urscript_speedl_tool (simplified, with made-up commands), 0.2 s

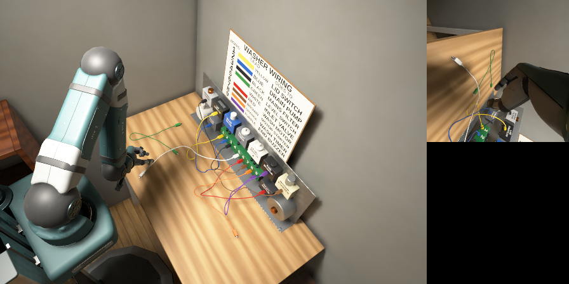R -197 981 637, 68 64 35, -55 14 82, 15, tips 15 26 124, 15 68 126, 6 43 74. Base. Camera 1134, 6 80 59, 100 -7 0

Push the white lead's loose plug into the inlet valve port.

speedl(in_tool([0.152, 0.086, -0.094, -0.40, 0.07, 0.21]), a=5)
rq_move(216)
set_thumb([0.000, 0.000, 0.000])
set_index([0.000, 0.000, 0.000])
set_middle([0.000, 0.000, 0.000])
set_base([0.000, 0.000, 0.00])
